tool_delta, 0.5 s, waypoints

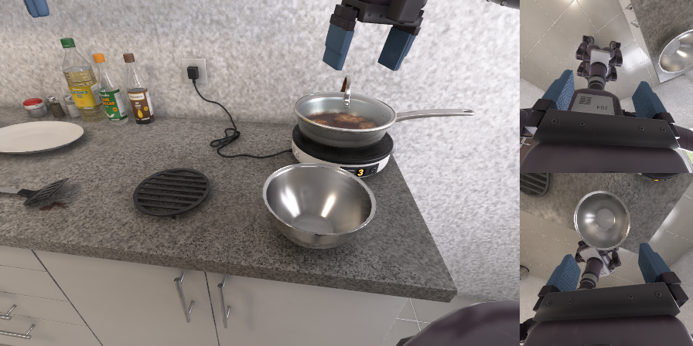R 153 94 426, -14 99 8, 93 10 37, 94. L -196 8 189, 0 100 0, 80 0 60, 94. Camera 1341, 0 58 82, 100 0 0

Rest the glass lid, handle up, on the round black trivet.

R660598567486531541500 L500500499500500500500
